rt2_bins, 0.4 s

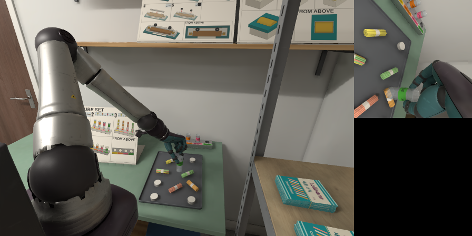R 477 -131 135, -25 -45 -86, 94 -31 -11, 12, tips 15 27 125, 15 64 126, 7 43 67, -10 41 60, -22 41 54. Base. Camera -158 -270 612, 89 21 -40, 23 -97 1

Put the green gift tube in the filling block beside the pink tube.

0 218 104 137 130 136 168 255 128 128 128 128 128 128 128 128 128 128 128 128 128 128 128 128 128 128
